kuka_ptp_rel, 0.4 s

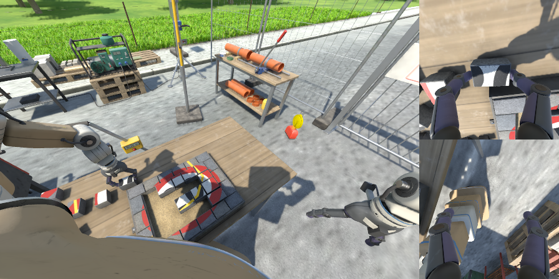R joints 107 46 -118 126 -71 0 -95, 307 -296 1007, 0 0 -100, -14 -99 0, 126, tips 0 -74 146, 0 74 147. L joints 76 76 -120 94 -46 -7 -118, 247 523 843, 0 0 -100, 72 -69 0, 64, tips 0 44 146, 0 -36 147. Torso joints 614. Base. Camera 91 29 1484, 64 24 -73, 35 -94 0

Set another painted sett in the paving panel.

R: PTP_REL {A1 -0.01, A2 0.10, A3 -0.03, A4 -0.03, A5 0.02, A6 -0.02, A7 -0.12}
L: PTP_REL {A1 8.87, A2 6.58, A3 5.74, A4 9.51, A5 -14.90, A6 -1.11, A7 3.08}
L: GRIP(48.4)
L: SET_index({index_x 0.0, index_y 1.6, index_z -0.7})
